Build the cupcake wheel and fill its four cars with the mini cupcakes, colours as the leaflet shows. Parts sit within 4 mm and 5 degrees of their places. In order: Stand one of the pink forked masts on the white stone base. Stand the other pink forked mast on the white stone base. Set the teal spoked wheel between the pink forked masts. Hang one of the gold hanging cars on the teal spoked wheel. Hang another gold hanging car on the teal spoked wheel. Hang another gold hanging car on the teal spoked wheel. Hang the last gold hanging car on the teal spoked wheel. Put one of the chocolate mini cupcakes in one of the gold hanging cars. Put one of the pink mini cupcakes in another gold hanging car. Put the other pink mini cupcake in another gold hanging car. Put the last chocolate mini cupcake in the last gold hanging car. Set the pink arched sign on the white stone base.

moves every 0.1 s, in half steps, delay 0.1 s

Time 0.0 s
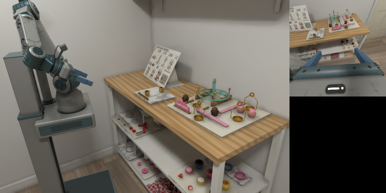C523 R434579479575555537543503410110e356505527

hold
B500500498
B500500491
B500500481
B500500470
B500500461
B500500453
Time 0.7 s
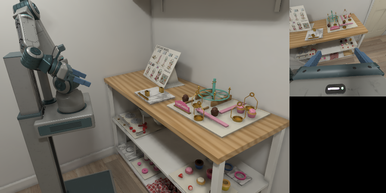C523 R432579476576555534539503408110e356505528

R499500498 B500500445
B500500438
B500500432
B500500426
B500500421
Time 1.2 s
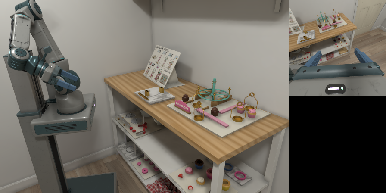C523 R422579466581555518520503402110e358505531

B500500416
B500500413
B500500411
B501500411
B501500412
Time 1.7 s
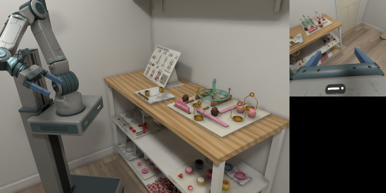C523 R405579455583555497494503400110e361505535

R500500500 B500500413
B500500415
B500500419
B500500424
B500500430
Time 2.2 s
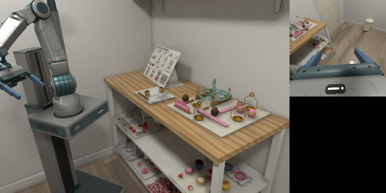C523 R383579449578555472464503407110e365505539

B500500436
B500500443
B500500451
B500500460
B500500470
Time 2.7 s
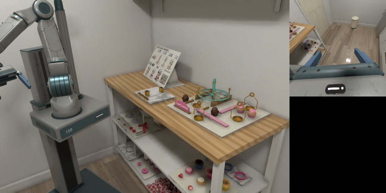C523 R365579449569555453443503418110e369505540

R502500499 B500500480
B500500489
B503500496
B512500497
B524500495
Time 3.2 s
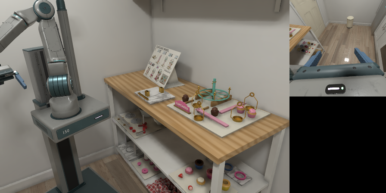C523 R360579450566555449437503422110e370505540

B538500491
B549499487
B558499484
B564499483
B568499485
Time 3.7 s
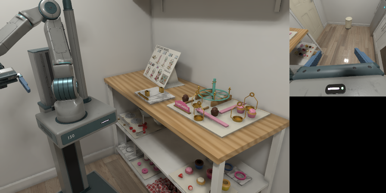C523 R372579436564555447434503425110e385505526

B568499483
B566499483
B561499485
B553499487
B543500490
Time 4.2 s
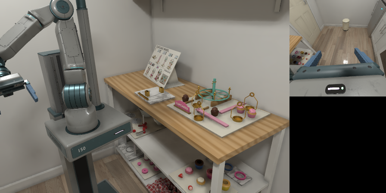C523 R390579412561555443430503428110e408505502

B531500493
B518500496
B507500499
B501500506
B501500515
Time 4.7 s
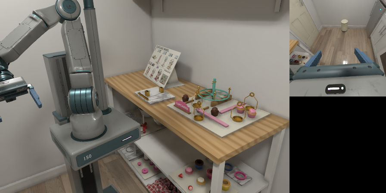C523 R398579401559555442429503430110e418505491

B504500526
B507500535
R502500499 B508500543
R502500499 B509500550
B510500557
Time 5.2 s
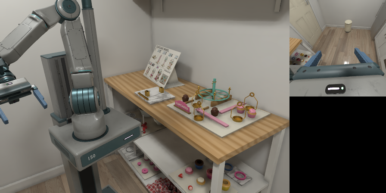C523 R405579398564555447435503424110e418505489

B512501563
B513501569
B514501575
B514501579
B515501584
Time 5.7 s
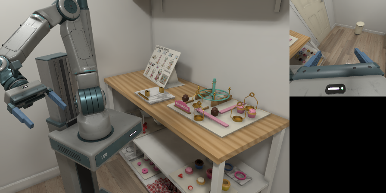C523 R427579393575555463454503411110e418505484

R502500499 B515501587
B516501589
B516502590
B517502590
B516502590
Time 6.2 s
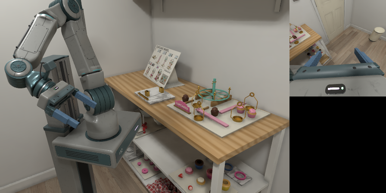C523 R453579393582555484479503402110e421505478

B516502587
B515501585
B515501580
B514501576
B514501572
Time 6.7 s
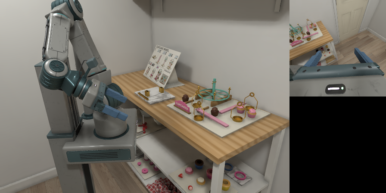C523 R484579403582555512513503401110e425505473

B512501567
B511501560
B509501553
B508501545
B507501537
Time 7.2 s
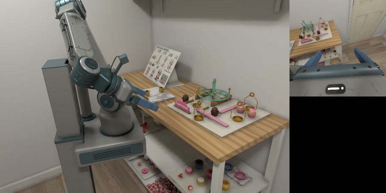C523 R502579414578555529533503406110e429505470

R498500499 B506501529
B504501520
B502500511
hold
hold
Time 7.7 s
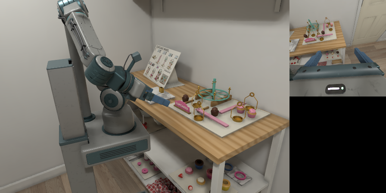C523 R510579422574555538544503410110e431505469

hold
R508504508500500500460
R521510515498498501460
R541516522494492502460
R560522526489486505465
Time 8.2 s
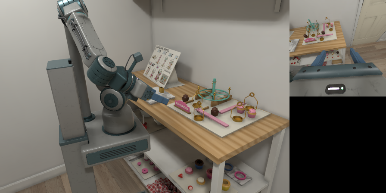C523 R511579423574556538544503410070e431505469

R586528527486478508500
R602532527482474509500
R615534528478472512500
R616536532476472512500
R615538538476468512500
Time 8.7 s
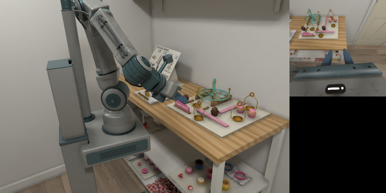C523 R533587429562566543560495420035e451500463

R612542543476464512500
R608544550476460510500
R602546558475458508500
R594546569475454507500
R589548574475450507500
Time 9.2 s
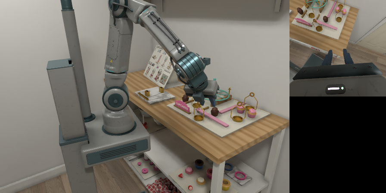C523 R561597441540581544583488446035e484502466

R581550582474448505500
R574552586474448505500
R565554593474450503500
R556556597474450503500
R541556603474450503500
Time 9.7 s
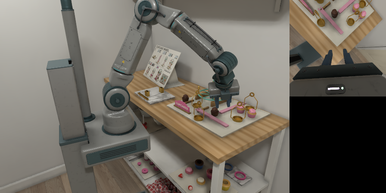C523 R579609459518591538598486486035e506510475

R528554606472452503500e535532571
R508552611474454503500e520528577
R492552612474458503500
R483550603476462502500
R483548593478466504500
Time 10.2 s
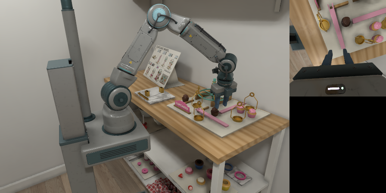C523 R587624489501598518593493535035e514518493

R492544574485476504500
R501540553490486503500
R505532526
R503522510
R501510502
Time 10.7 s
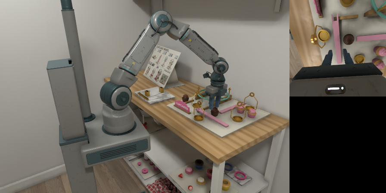C523 R585635506496600505585500552035e517524505

hold
hold
R499512498
R499526498
R498542499
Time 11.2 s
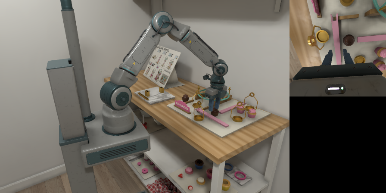C523 R585637506497600506585500552035e518525506

R498550501
R498550501
R499542502
R498528501
R498516501
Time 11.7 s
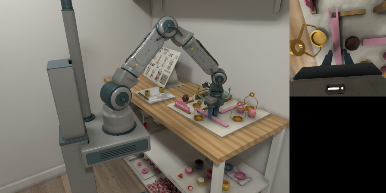C523 R585649506496600506586500552035e523530507

R500506500499498498500
hold
R500498500500500500500
R500498500500500500465
hold
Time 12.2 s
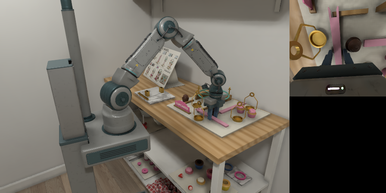C523 R585651506497600505585500552035e523531507

R500500500500500500500
hold
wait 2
R500484500
R503466503499502498500
R510442514503508495500
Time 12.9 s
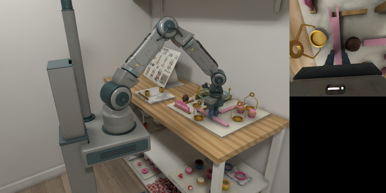C523 R585650506497600505585500552023e523530507

R517428527504516491500
R529414540504522484500
R534410553503526479500
R536408559503526470500
R530412560502524467500
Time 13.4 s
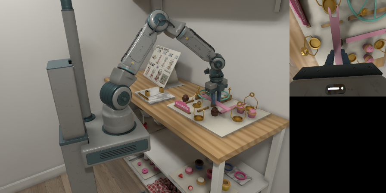C523 R591629515511599507592487537023e513523508

R524410560504522466500
R518416560504518468500
R510444539503512479500
hold
hold
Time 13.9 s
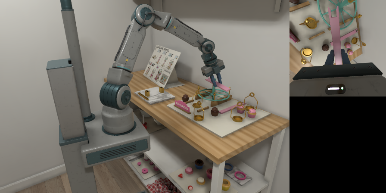C523 R596611528535593506591465523023e498517513

R502502499
Re496504507
R500500500499500498500
hold
hold
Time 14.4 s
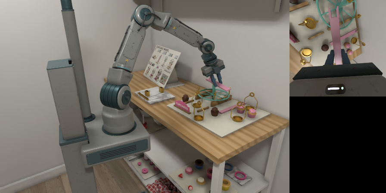C523 R596611528536593506590463522023e497517514

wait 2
R498500501501498502500
R495502503501494502500
R493502506502490501500
R490504509502486501500
R486502510502482501500
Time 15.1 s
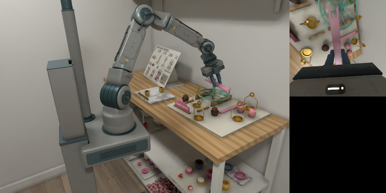C523 R595611528535593507590464526023e497517513

R483504513503478503500
R481506515505476503500
R477508516505470505500
R474508519505466505500
R472506520506462507500
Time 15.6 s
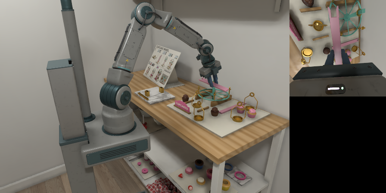C523 R591613532531594517584465542023e498514507

R469506523506458507500
R465508524504450509500
R460510527505442511500e527500470
R454508529504434514500e534504473
R450508530504424515500
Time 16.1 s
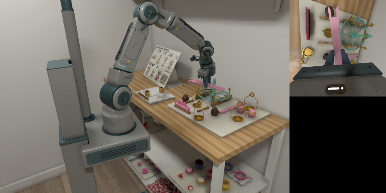C523 R584614537517594529566467567023e502513500

R442508532503412518500
R438508533499400519500
R436506531493386520500e539540539
R433504530489374520500e534548559
R431504530484364519500e523552573
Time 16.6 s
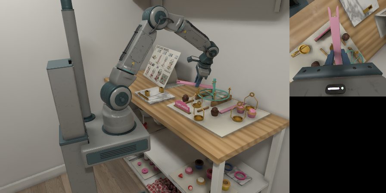C523 R568616546475593526496473596023e512519501

R435502529479360514500e504548580
R441500528475356508500e480538584
R448500532475356500500e453524580
R453500535476362496500e429506570
R458498536479372491500e411490556
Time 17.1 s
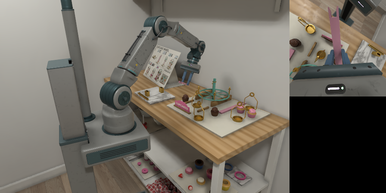C523 R553617553469589466408480533023e511529520

R460496537482384486500e402478538
R463496539486394485500e400472522
R463498541490402484500e401468509
R463498541494412485500e406468497
R461498541496420486500e411470490
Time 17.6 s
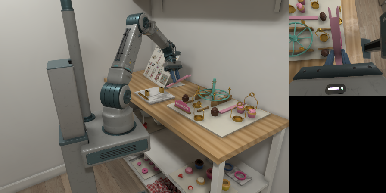C523 R543616563525582448420487442023e488524529

R463498539498428486500e417472484
R462498537501434487500e423474483
R463500534503440489500e430478479
R461500533503444489500e436482477
R459500533503444489500e443484473
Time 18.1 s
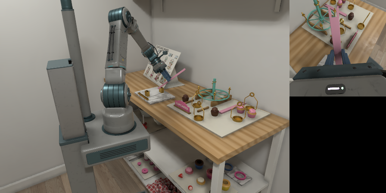C523 R534616573559576475469493405023e467517526

R455500534503444489500e449482472
R453500533506446490500e455484470
R454502529506450492500e464486472
R459500525505458495500
R466500519505466495500
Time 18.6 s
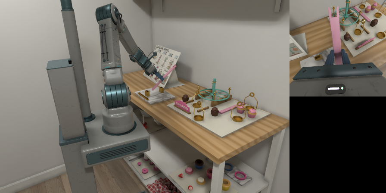C523 R524617580570571506511497401023e455513519

R471500516505472497500
R474502513503476497500
R480500511503480497500
R484500508501484498500
R485500506501488498500
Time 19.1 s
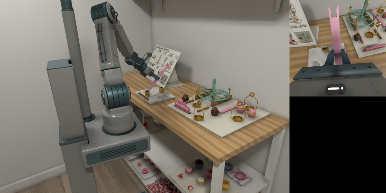C523 R515617585568568529539500408023e451511515

R489500505502490499500
R491502504502492499500
R494500502
R496500501500498500500
hold
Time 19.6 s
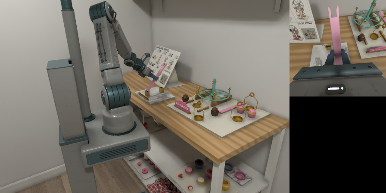C523 R512617587566567535547500412023e450511514

hold
R509498512503500495500
R519498526510500489500
R531498541515502479500
R536498553520504474500
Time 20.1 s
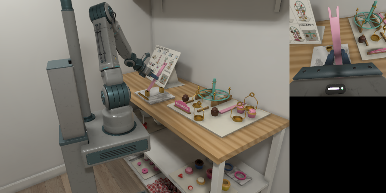C523 R513617588567565536547501412023e449512516

R542496559524504471500
R542496559524502471500
R542494557524502471500
R539494554522502474500
R532496543517502479500
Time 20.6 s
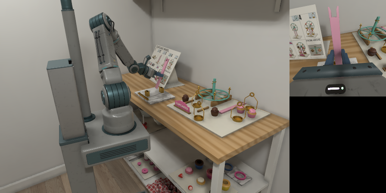C523 R524616603581539544545507411023e444525532

R522498529511502487500
R512498513
R503500505501500498500
hold
hold
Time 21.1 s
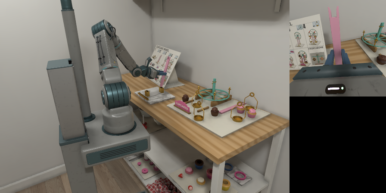C523 R530616610585526546545509411023e444533540

hold
R499500498
R499506498
R500510500
R502510499e494512508
R502506499502500499500
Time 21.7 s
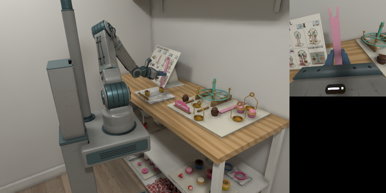C523 R529617610585526546545509411023e443534541

hold
R503500497
R505500497
R501500498499500496500
R494502500500500492500
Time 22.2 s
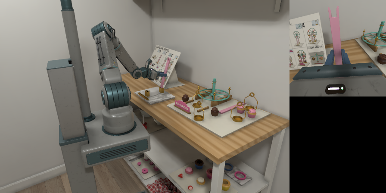C523 R530618610585525546545510411023e443535541

R491502498501500489500
R489502499501498489500
R489502499501498489500
R489502499501500487500
R489502499503500487500
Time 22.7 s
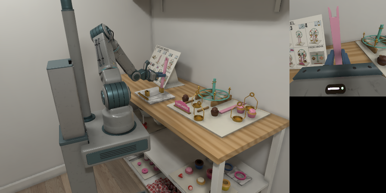C523 R528618610586518547547507412023e440538543

R489504499503500489500
R489504499501500489500
R489504499501500489500
R489506499501498489500
R491506498502498491500
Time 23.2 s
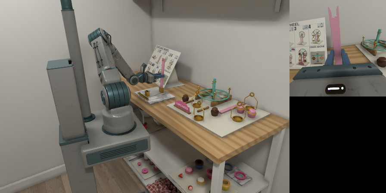C523 R526619609588509547547503412023e436544546

R491506498501500489500
R491506498501500489500
R494508500
R498508501
R498510501
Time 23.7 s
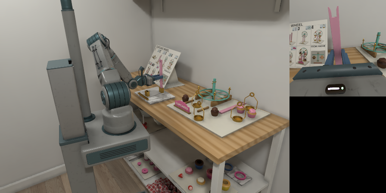C523 R523621609588500548548500412023e433549548

R500510500500500500500
R500510500
R500510500
R500510500
R500510500
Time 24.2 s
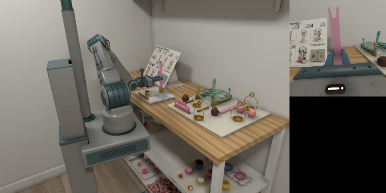C523 R523623609588499548548499412023e432551549

R500510500
R500510500
R500508500
hold
hold
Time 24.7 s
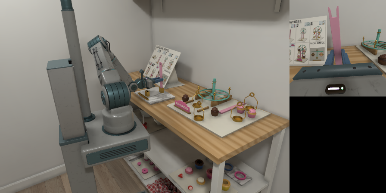C523 R523626609588500548548499412023e432553550

R500502500500500500512
hold
hold
R499498498
R497498497
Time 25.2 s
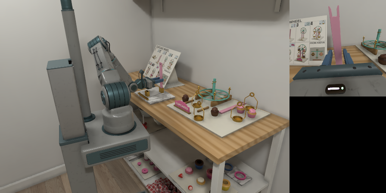C523 R523626609588499548548499412035e432554551

R485500491
R476500486
R465498476
R471498468499500502500
R500498459496500507500e494476483
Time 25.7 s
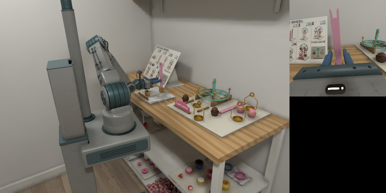C523 R519626606588499548548499412035e430552549

R535496454491502513500
R568494445483504523500
R589494436477504531500
R604494430470506537500
R609496426465506540500
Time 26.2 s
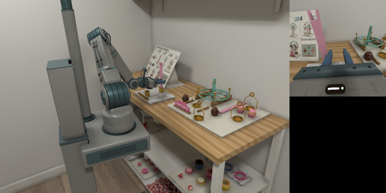C523 R528625594587518545547497412035e438539543

R611496428461506539500e593426451
R609494428460506537500e572450461
R601494436461506533500e552474478
R594494440464506530500
R593494443466504529500
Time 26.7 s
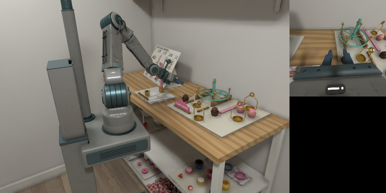C523 R553624577579554530545485412035e459524533

R594492440469504531500
R601492436471504532500
R607494435474504534500
R610496432480504536500e615526505
R610500432488506540500e636524490
